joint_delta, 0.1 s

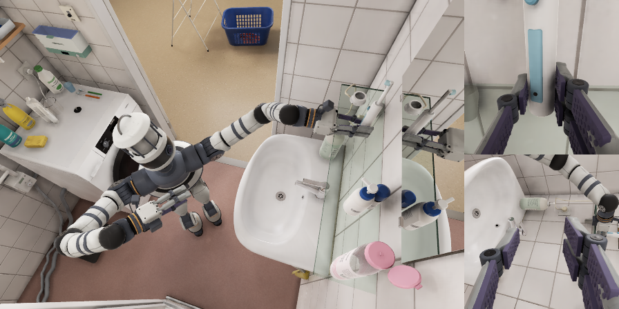R joints 148 38 98 90 -13 -61 57, 290 28 1265, -20 92 -34, 0 34 94, 50. L joints 8 115 -123 79 45 70 40, 409 626 1373, 68 73 0, 73 -68 0, 25. Torso joints 402. Camera 651 102 2053, -46 16 -87, 46 88 -9

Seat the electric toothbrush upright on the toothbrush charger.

R499500500501501503500500 L500500500500500501500475
